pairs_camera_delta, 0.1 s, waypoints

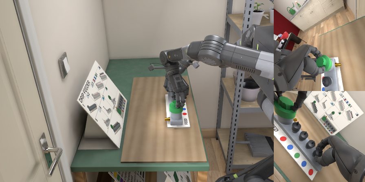R 203 -5 1547, 7 87 48, -96 19 -22, 23, tips 15 27 124, 24 63 126, 6 65 125, -10 43 56, -22 42 51. L 189 55 1347, 7 87 49, -35 -44 83, 39, tips 15 -20 124, 24 -72 126, 6 -74 126, -10 -40 66, -21 -39 60. Base. Camera 843, -7 -87 -49

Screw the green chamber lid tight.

R: rotation rx=-0.2 ry=+0.0 rz=+0.1 grip=-14 thumb thumb_x=+0 thumb_y=+27 thumb_z=-10 index index_x=-2 index_y=-16 index_z=-6 middle middle_x=+0 middle_y=-13 middle_z=-6 ring ring_x=+0 ring_y=-1 ring_z=+0 little little_x=+0 little_y=+0 little_z=+0 | L: position x=+0 y=+1 z=+1 rotation rx=-0.2 ry=+0.3 rz=+0.4 grip=-6 thumb thumb_x=+0 thumb_y=-3 thumb_z=+0 index index_x=+0 index_y=+4 index_z=+0 middle middle_x=+0 middle_y=+3 middle_z=-1 ring ring_x=+0 ring_y=+0 ring_z=+0 little little_x=+0 little_y=+0 little_z=+0 | base forward=+0 left=+0 turn_left=+0.0
